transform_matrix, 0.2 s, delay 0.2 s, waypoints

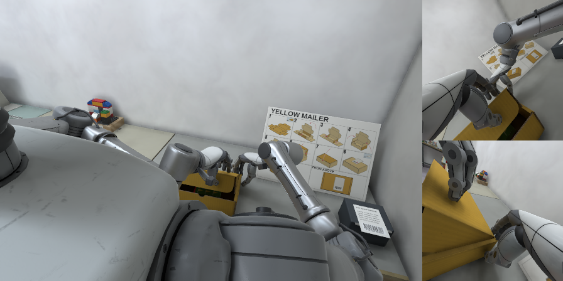R 693 -161 851, -5 24 -97, 67 73 15, 30, tips 15 28 134, 25 75 136, 7 74 135, -11 74 132. L 580 -108 940, 36 -18 -92, -86 31 -40, 42, tips 14 -21 134, 25 -79 136, 7 -80 136, -11 -80 131. Base. Camera -45 -214 1437, 84 20 -50, 26 -96 6
right matrix: -0.739 0.672 -0.045 0.693 0.644 0.725 0.242 -0.161 0.195 0.150 -0.969 0.851; gripper: 0.030; thumb: 0.015 0.028 0.134; index: 0.025 0.075 0.136; middle: 0.007 0.074 0.135; ring: -0.011 0.074 0.132
left matrix: -0.355 -0.864 0.356 0.580 -0.934 0.308 -0.182 -0.108 0.048 -0.397 -0.916 0.940; gripper: 0.042; thumb: 0.014 -0.021 0.134; index: 0.025 -0.079 0.136; middle: 0.007 -0.080 0.136; ring: -0.011 -0.080 0.131
base: 0.000 0.000 0.000

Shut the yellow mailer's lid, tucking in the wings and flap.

right matrix: -0.740 0.671 -0.046 0.693 0.644 0.726 0.242 -0.161 0.196 0.149 -0.969 0.851; index: 0.025 0.073 0.136
left matrix: -0.357 -0.800 0.483 0.568 -0.934 0.311 -0.175 -0.108 -0.010 -0.514 -0.858 0.903; gripper: 0.041; thumb: 0.014 -0.023 0.134
